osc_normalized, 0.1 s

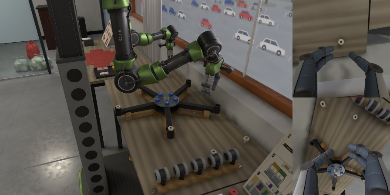R 448 -298 274, 0 0 -100, -86 -51 0, 36, tips 0 -27 146, 12 26 147, -12 26 146. L 573 442 146, 0 0 -100, 27 96 0, 37, tips 0 28 145, 12 -26 146, -12 -27 146. Base. Camera -85 -1026 740, 26 83 -50, 95 -32 -3

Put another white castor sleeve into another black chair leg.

[-0.001, -0.002, -0.058, 0.000, 0.000, 0.000, 0.43, 0.000, 0.000, 0.000, 0.000, 0.000, 0.000, 0.000, 0.000, 0.000, 0.000, 0.001, -0.060, 0.000, 0.000, 0.000, 0.40, 0.000, 0.000, 0.000, 0.000, 0.000, 0.000, 0.000, 0.000, 0.000, 0.000, 0.000, 0.000]
